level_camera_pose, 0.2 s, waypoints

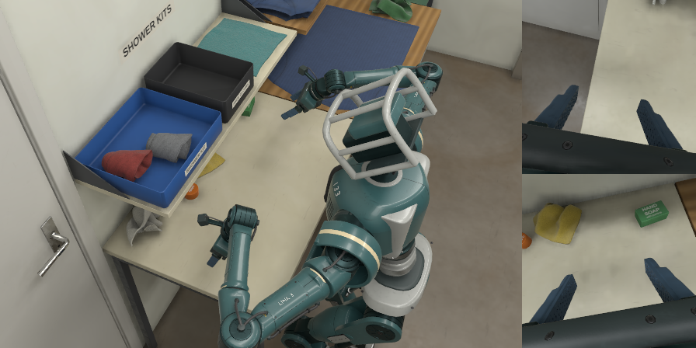R 89 1271 1407, -66 72 23, 34 1 94, 92. L -128 1281 829, -35 93 16, 42 0 91, 80. Base. Camera 2255, -1 76 65, 100 1 0
R522818602434572523534501594092 L468820457465593516542500591080 B500500500

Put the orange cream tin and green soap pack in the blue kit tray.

R522822602 L468824457
